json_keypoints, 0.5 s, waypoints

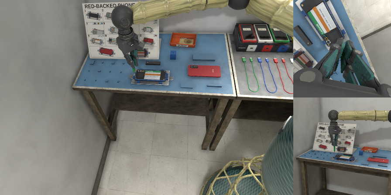R 828 32 960, 0 0 -100, 16 99 -1, 6. Base. Camera 271 425 1585, 46 -37 -81, -72 -69 -9
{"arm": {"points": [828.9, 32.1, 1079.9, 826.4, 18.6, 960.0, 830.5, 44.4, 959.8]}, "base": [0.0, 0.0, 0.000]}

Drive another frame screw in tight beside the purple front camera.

{"arm": {"points": [829.3, 31.5, 1072.7, 819.7, 28.0, 952.7, 838.3, 35.2, 952.7]}}
